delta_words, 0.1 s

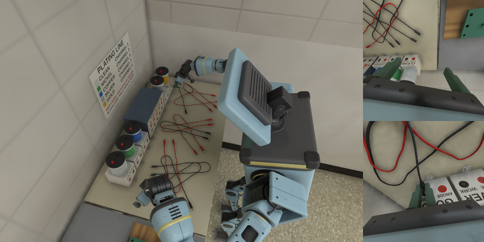R -36 1058 1228, -41 91 10, -27 -1 -96, 10. L -144 886 347, -34 91 25, -58 0 -81, 110. Base. Camera 1109, 1 77 64, 100 -1 0

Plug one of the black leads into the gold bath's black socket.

R left 6 away 2 tipaway 0 close 10 L right 0 B500500500
